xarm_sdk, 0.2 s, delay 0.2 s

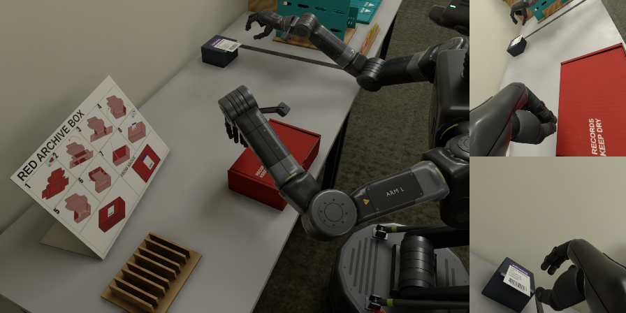R 745 -449 936, 69 -16 -71, 69 -16 71, 28, tips 15 25 125, 24 68 125, 6 69 126, -9 40 66, -21 39 60. L 577 166 934, 0 1 -100, -30 95 1, 0, tips 14 -40 125, 21 -49 125, 4 -50 125, -13 -51 122, -27 -53 109. Base. Camera 325 929 1647, 25 -68 -69, -95 -32 -3
right.set_servo_cartesian([744.5, -449.2, 935.9, 135.1, 0.0, 77.0])
right.set_gripper_position(248)
right.move_thumb(15.3, 25.4, 124.9)
right.move_index(23.6, 68.2, 125.2)
right.move_middle(6.4, 68.5, 125.7)
right.move_ring(-9.5, 40.0, 65.8)
right.move_little(-21.4, 38.9, 59.5)
left.set_servo_cartesian([576.5, 165.6, 933.7, 179.7, 0.0, -162.7])
left.set_gripper_position(0)
left.move_thumb(14.0, -39.9, 124.8)
left.move_index(21.0, -49.3, 125.2)
left.move_middle(4.2, -49.8, 124.9)
left.move_ring(-12.6, -50.7, 122.0)
left.move_little(-27.3, -53.1, 109.3)
base.move(0.0, 0.0, 0.0)

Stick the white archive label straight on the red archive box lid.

right.set_servo_cartesian([743.0, -445.1, 939.1, 135.0, 0.2, 77.0])
right.move_thumb(15.4, 25.4, 124.9)
right.move_index(23.6, 68.4, 125.3)
right.move_middle(6.4, 68.4, 125.7)
right.move_ring(-9.5, 40.1, 65.7)
right.move_little(-20.7, 39.3, 59.6)
left.set_servo_cartesian([575.1, 169.8, 933.6, 179.9, 0.0, -162.7])
left.set_gripper_position(4)
left.move_thumb(15.1, -44.2, 123.4)
left.move_index(21.1, -50.4, 125.2)
left.move_middle(4.3, -49.3, 124.6)
left.move_ring(-12.6, -50.6, 122.0)
base.move(3.4, -9.8, 0.6)
